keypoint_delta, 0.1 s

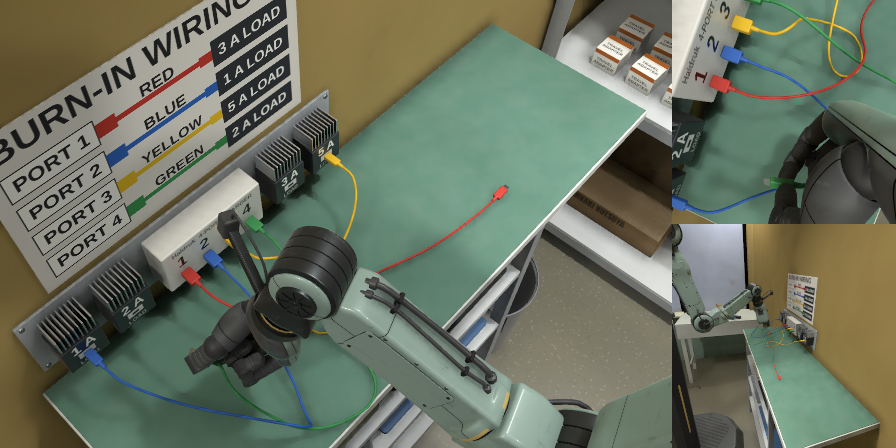R -157 821 357, -77 56 -30, 40 80 45, 0, tips 21 46 128, 25 65 131, 9 54 76, -14 52 68. Base. Camera 928, 0 82 57, 100 0 0

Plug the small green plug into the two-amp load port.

R502508502487474501485477496t504521488i504480487m500500501r500500500 B500500500
